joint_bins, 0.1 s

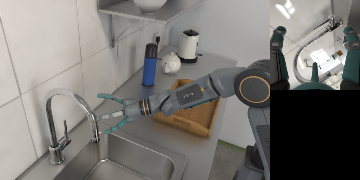R joints 106 26 109 100 54 89, 41 -651 191, 44 -86 -28, 72 52 -46, 142, tips 0 -82 147, 71 41 147, -70 41 147. Torso joints 465. Camera 568 -283 712, -77 -35 -53, -45 89 6

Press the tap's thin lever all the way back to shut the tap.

done
